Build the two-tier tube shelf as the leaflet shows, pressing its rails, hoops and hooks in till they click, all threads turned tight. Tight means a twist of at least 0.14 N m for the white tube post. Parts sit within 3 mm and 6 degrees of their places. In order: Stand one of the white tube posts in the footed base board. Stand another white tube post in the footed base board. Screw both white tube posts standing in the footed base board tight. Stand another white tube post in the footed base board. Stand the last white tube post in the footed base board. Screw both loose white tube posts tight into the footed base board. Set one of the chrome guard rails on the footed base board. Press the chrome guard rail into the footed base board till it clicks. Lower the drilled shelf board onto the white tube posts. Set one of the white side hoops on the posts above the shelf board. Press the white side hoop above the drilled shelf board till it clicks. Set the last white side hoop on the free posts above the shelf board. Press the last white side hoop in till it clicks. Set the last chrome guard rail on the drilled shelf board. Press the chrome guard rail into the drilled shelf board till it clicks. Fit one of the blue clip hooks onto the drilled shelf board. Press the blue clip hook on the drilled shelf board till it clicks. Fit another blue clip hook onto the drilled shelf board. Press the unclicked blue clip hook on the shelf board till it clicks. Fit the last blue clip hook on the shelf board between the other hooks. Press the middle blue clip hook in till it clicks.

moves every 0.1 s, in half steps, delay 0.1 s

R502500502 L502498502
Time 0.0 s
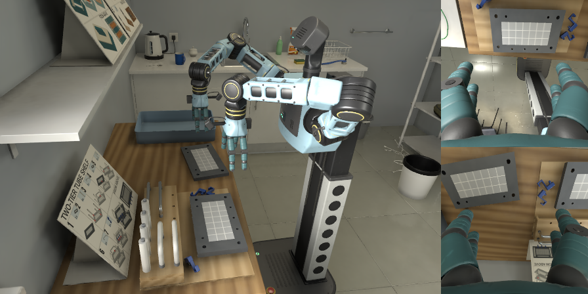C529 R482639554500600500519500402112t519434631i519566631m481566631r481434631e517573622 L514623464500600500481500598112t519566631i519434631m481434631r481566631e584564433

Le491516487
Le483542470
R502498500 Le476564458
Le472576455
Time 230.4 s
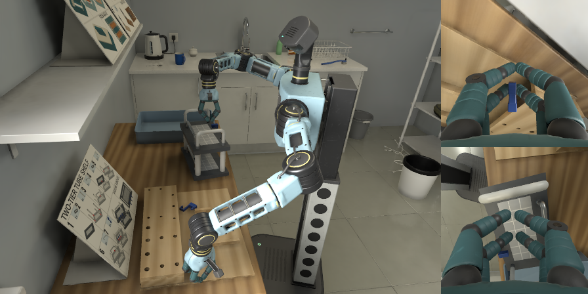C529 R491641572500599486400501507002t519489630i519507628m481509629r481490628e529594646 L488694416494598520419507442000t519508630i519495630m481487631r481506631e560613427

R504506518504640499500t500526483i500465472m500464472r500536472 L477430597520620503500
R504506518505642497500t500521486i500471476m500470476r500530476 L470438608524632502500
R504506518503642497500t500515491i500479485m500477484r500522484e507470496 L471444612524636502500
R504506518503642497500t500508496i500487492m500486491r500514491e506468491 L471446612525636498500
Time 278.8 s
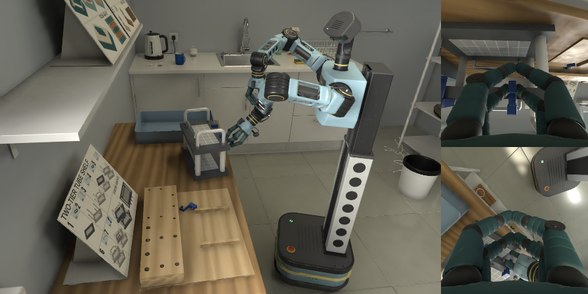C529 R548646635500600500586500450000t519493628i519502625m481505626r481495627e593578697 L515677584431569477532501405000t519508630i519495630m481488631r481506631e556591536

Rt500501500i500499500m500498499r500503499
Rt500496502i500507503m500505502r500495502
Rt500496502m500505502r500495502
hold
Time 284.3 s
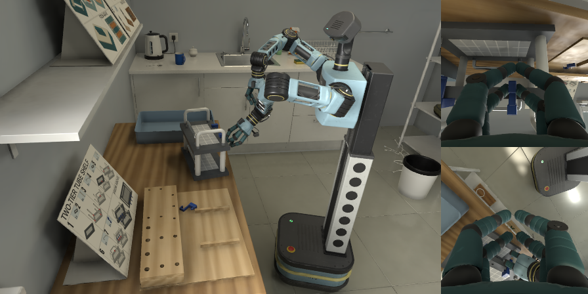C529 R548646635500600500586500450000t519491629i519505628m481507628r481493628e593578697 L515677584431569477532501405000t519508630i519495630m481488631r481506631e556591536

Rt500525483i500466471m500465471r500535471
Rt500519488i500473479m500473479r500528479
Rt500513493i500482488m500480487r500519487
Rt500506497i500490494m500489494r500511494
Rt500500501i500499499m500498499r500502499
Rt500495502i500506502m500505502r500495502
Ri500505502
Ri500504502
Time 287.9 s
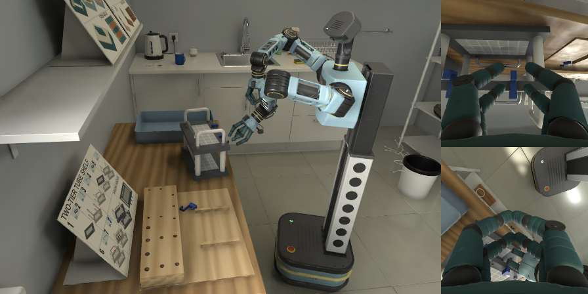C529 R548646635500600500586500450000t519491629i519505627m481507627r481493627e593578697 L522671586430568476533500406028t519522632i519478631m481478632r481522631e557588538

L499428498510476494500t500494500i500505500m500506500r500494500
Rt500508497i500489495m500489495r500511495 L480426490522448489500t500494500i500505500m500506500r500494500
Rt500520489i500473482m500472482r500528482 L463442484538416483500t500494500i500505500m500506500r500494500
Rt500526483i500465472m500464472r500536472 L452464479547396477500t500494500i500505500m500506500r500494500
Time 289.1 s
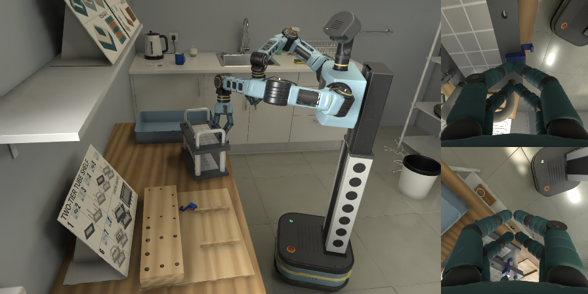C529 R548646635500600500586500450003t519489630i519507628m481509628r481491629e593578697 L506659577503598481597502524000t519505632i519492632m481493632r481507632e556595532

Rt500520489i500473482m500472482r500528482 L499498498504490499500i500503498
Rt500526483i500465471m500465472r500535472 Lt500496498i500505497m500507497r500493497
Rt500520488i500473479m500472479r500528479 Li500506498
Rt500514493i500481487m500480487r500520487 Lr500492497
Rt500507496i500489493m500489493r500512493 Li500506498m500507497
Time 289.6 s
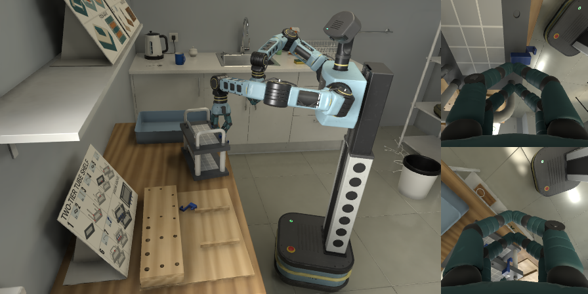C529 R548646635500600500586500450000t519492628i519503626m481505627r481494627e593578697 L505659577505599485595500532000t518505631i519492631m481494632r481506632e556596531

Rt500501500i500498499m500498499r500502499
Rt500496502i500506502m500506502r500495502 Lr500494497
Rt500496502i500506502m500505502r500495502 Li500505498m500506497
Ri500504502 Lt500497499
Rt500510495i500486493m500485492r500514492
Rt500522487i500470479m500470479r500530479
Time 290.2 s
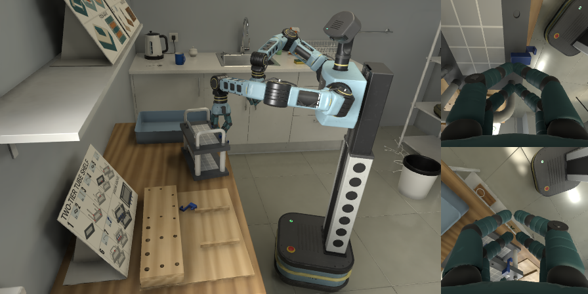C529 R548646635500600500586500450003t519489630i519508628m481509628r481490629e593578697 L505659577505599485595500532000t518505631i519492631m481494632r481506632e556596531

Rt500525483i500467472m500466472r500534472 Lt500497498
Rt500518489i500475481m500474481r500526481 Lr500495497
Rt500512494i500483489m500482489r500518489 Lm500505497
Rt500505498i500492495m500491495r500510495
Rt500499501i500501500m500500501r500501500
Rt500495502i500507503m500506503r500494503
Rr500495502 Lt500498499i500504498
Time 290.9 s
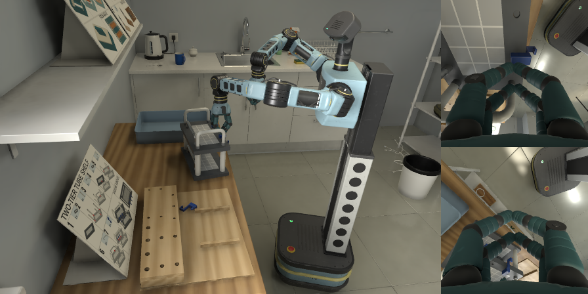C529 R548646635500600500586500450000t519490629i519505627m481507628r481492628e593578697 L505659577505599485595500532000t518505631i519492631m481494631r481506631e556596531

Rt500501500i500499500m500498499r500502499
Rt500515492i500480487m500479487r500521487
Rt500525484i500466473m500466473r500534473 Lr500496498
Lm500504498
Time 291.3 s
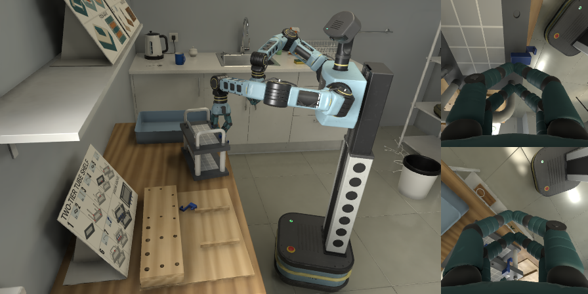C529 R548646635500600500586500450000t519493628i519503626m481505627r481494627e593578697 L505659577505599485595500532000t518505631i519492631m481494631r481506631e556596531

Rt500515491i500478484m500477483r500523483
Rt500509496i500486492m500485491r500515491
Rt500503499i500495498m500494497r500506497
Rt500496502i500504502m500503502r500497502
Rt500495502i500507503m500506503r500494503
hold
Rt500507497i500491496m500490495r500510495
Rt500520489i500473482m500472482r500528482 Li500503498
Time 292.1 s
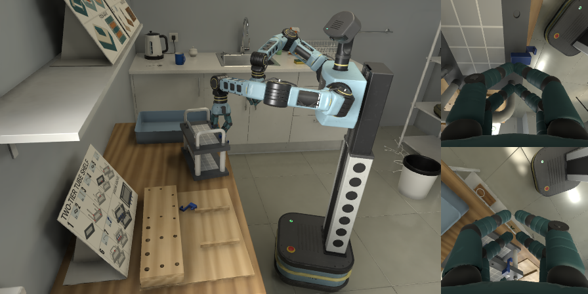C529 R548646635500600500586500450001t519490629i519507627m481508628r481492628e593578697 L505659577505599485595500532000t518505631i519492631m481494631r481506631e556596531

Rt500526483i500465471m500464471r500536471
Rt500519489i500474481m500473480r500527480 Lt500498499
Rt500512494i500482489m500481488r500519488
Rt500506498i500491495m500489494r500511494 Lr500497498
Rt500500501i500499500m500498499r500502499
Rt500495502i500506503m500505502r500495502 Lm500503498
Ri500506503m500505502r500495502
hold
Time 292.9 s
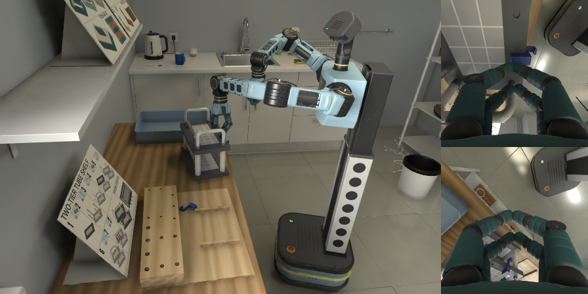C529 R548646635500600500586500450000t519489629i519506627m481508628r481492628e593578697 L505659577505599485595500532000t518505631i519492630m481494630r481507630e556596531

Rt500507497i500491495m500490495r500510495
Rt500520490i500474483m500473483r500527483
Rt500527483i500464471m500464471r500536471
Rt500520488i500472479m500471478r500529479
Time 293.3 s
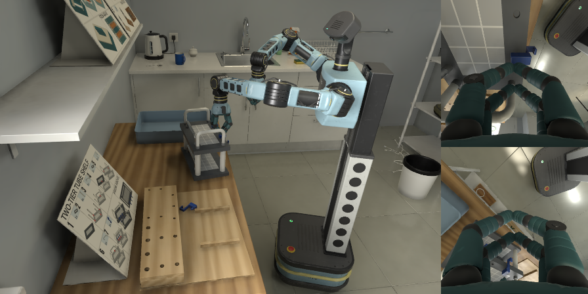C529 R548646635500600500586500450000t519493628i519503626m481505627r481494627e593578697 L505659577505599485595500532000t518505631i519492630m481493630r481507630e556596531

Rt500514492i500480487m500479486r500521486
Rt500508496i500489493m500487492r500513492
Rt500501500i500498499m500496499r500504499
Rt500495502i500506502m500505502r500495502
Ri500506502r500495502
hold
Rt500508496i500489495m500489494r500511494
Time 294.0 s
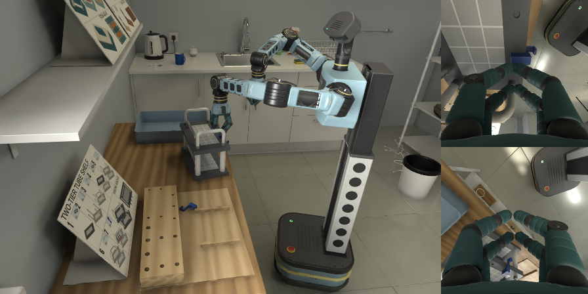C529 R548646635500600500586500450004t519488630i519508628m481509629r481490629e593578697 L505659577505599485595500532000t518505631i519492630m481493630r481507630e556596531

Rt500521489i500473483m500472482r500528482
Rt500527483i500465472m500465472r500535472
Rt500520488i500473480m500473479r500528479
Rt500513493i500481487m500481487r500520487
Rt500507497i500489494m500489494r500511494
Rt500501500i500498499m500498499r500502499
Rt500496503i500506503m500505503r500495503
Rt500496501m500505502r500495502
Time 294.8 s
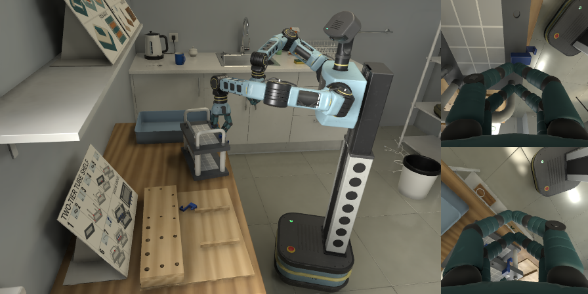C529 R548646635500600500586500450000t519491629i519504627m481506627r481493627e593578697 L505659577505599485595500532000t518505631i519492630m481493630r481507630e556596531

Rt500497501
Rt500508496i500489494m500489494r500511494
Rt500520489i500473482m500472482r500528482
Rt500526483i500465471m500465471r500536471
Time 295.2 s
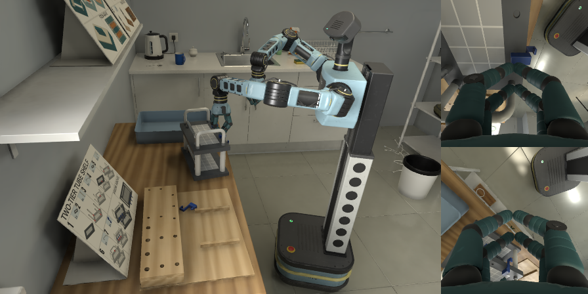C529 R548646635500600500586500450000t519493628i519503626m481505627r481494627e593578697 L505659577505599485595500532000t518505631i519492630m481493630r481507630e556596531

Rt500521487i500472478m500471478r500529478
Rt500515492i500480486m500478486r500522486 L502502499
Rt500508496i500488492m500487492r500513492 L504514499
Rt500502499i500497498m500495498r500504498 L504524499
Rt500496502i500506502m500505502r500495502 L504528499
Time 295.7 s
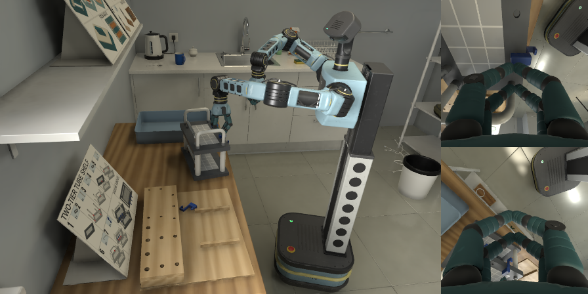C529 R548646635500600500586500450000t519492628i519503626m481505627r481494627e593578697 L505660577505599485595500532000t518505631i519492630m481493630r481507630e556597531

Rt500496502m500505502r500495502 L502524499
Ri500504502 L502522499
Rt500511495i500485492m500484492r500516492 L502526499t500489493i500520488m500520488r500480488
Rt500523487i500470479m500469478r500531478 L501530498t500480486i500534475m500533474r500467474
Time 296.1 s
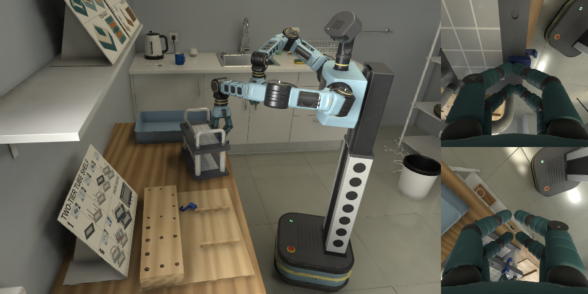C529 R549645635499600500586500450000t519491629i519505627m481507628r481493627e593578697 L506662577504599486595500531000t518503629i519491630m481494630r481506630e556598530

Rt500525483i500467472m500466472r500534472 L499532498t500474482i500540467m500538467r500462467
Rt500517489i500476482m500475481r500525481 L501532498t500476484
Rt500511494i500484490m500483489r500517489 L501532498m500538468r500462468
Rt500505498i500493496m500491495r500509495 L501528498t500505502i500502499m500501499r500499499
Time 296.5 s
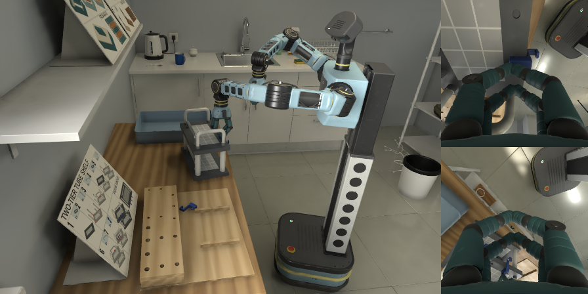C529 R549645635499600500586501450000t519493628i519502626m481505627r481495626e592578696 L505663577503599487595501532000t518501627i519492629m481495629r481504629e556599530

Rt500498501i500502501m500501500r500499500 L501522498t500494497i500518490m500517490r500483490
Rt500495502i500507503m500506502r500494502 L500510500t500485490i500532477m500531476r500469476
Rm500505502r500495502 L502496501t500481488i500536473m500536470r500464470
Rt500505499i500495498m500495498r500505498 L502484501
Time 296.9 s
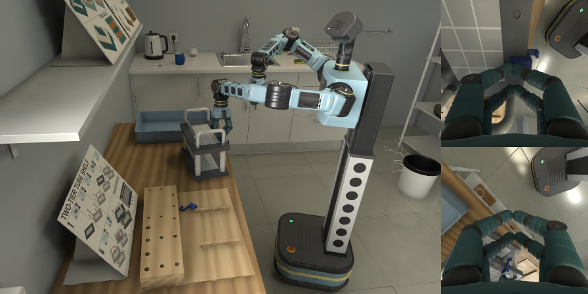C529 R548646635500600500586500450003t519488630i519507628m481509628r481490628e593579696 L505663577504599486595500532000t518502626i519492628m481495629r481505629e556599530

Rt500518490i500476485m500477485r500523485 L502474501
Rt500527482i500464471m500465471r500535471 L504468499t500480487i500536472
Rt500520487i500472478m500471478r500529478 L506472500m500536470
Rt500514492i500479486m500479486r500520487 L506482500
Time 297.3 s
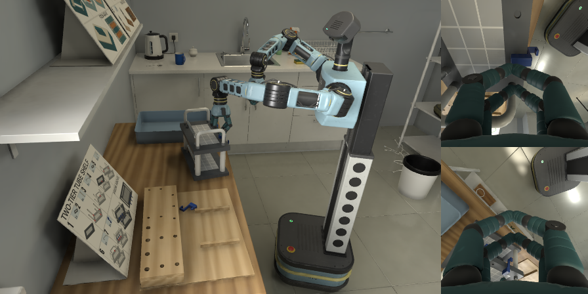C529 R548646635500600500586500450000t519493628i519503626m481505626r481495626e593578697 L505659577505599485595500531000t518502627i519493629m481495629r481505629e556597530

Rt500508496i500488492m500488493r500512493
Rt500501499i500497498m500496498r500503499
Rt500495502i500506503m500506503r500494503
Ri500506503 Lt500481487i500535472m500535471
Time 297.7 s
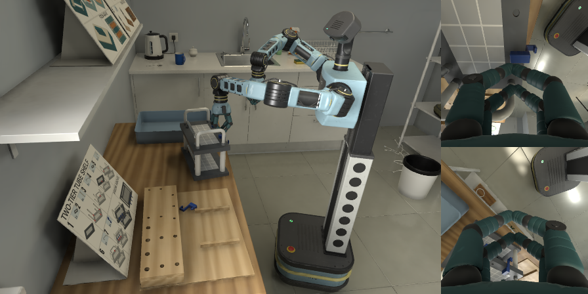C529 R548646635500600500586500450000t519491628i519504626m481507627r481493627e593578697 L505658577505599485595500532000t518502627i519493629m481495629r481505629e556597530

Lt500486491i500528480m500528479r500472479
Rt500511495i500485492m500484492r500516492 Lt500492495i500520487m500520486r500480486
Rt500523487i500469478m500468478r500532478 Lt500498499i500511494m500512493r500488493
Rt500525484i500467472m500466472r500534473 Lt500504502i500502499m500502498r500498498
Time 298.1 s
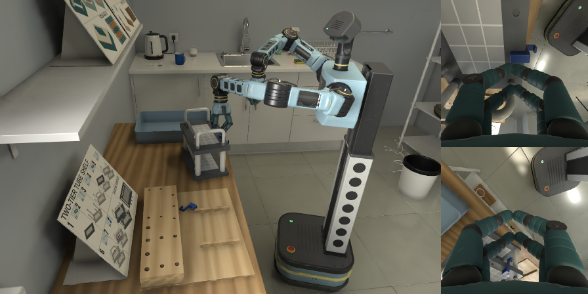C529 R548645635500600500586500450000t519493628i519503626m481505627r481495626e593578697 L505658577505599485595500532000t518504627i519493629m481495629r481505629e556596530

Rt500519488i500473479m500472478r500527479 Lt500507502i500496501m500497500r500503500
Rt500513493i500481487m500480486r500520487
Rt500507496i500490493m500488492r500511493
Rt500501500i500498499m500497498r500502499 Lt500489495i500516491m500517491r500483491
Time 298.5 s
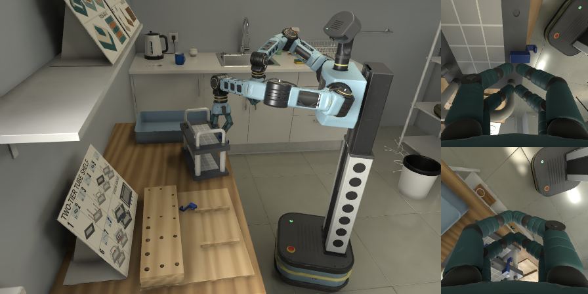C529 R548646635500600500586500450000t519492628i519503626m481505627r481495626e593578697 L505658577505599485595500532004t518510629i519490629m481492629r481508629e556597530

Rt500495503i500507503m500506503r500494503 Lt500478487i500531478m500531478r500469478
Lt500476484i500533473m500534471r500466471
Rm500504502r500496502 Lt500484490i500524483m500526480r500474480
Rt500511494i500485491m500484491r500516491 Lt500490495i500516490m500518488r500482488
